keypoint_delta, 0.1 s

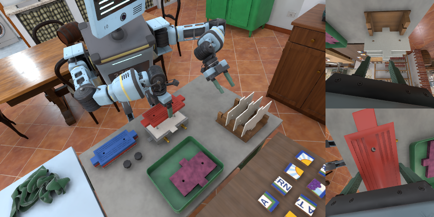R -90 660 597, 0 100 -1, 61 -1 -79, 100. L 224 605 649, 45 65 -61, 87 -18 46, 52. Base. Camera 810, -11 73 67, 99 14 0

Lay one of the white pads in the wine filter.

R499499500507500492495500508 L527505500498508509506488491 B500500500
